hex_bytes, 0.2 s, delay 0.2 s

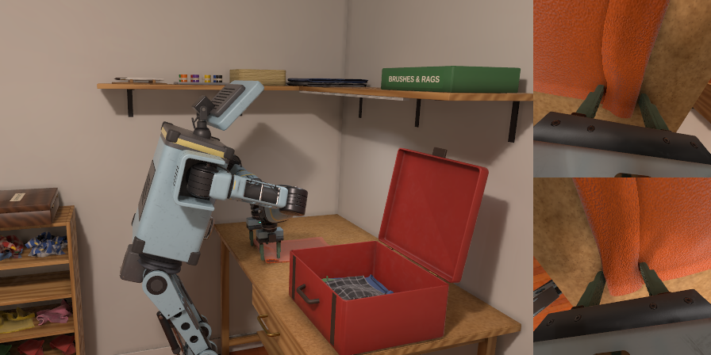R 28 748 1885, 5 100 0, 96 -5 26, 61. L -21 748 2059, 4 100 1, -96 4 -27, 62. Base. Camera 767, 0 21 98, 100 -2 0

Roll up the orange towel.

8067B17FD7C47FA8007BA8048437FE81D8027FF791800800800
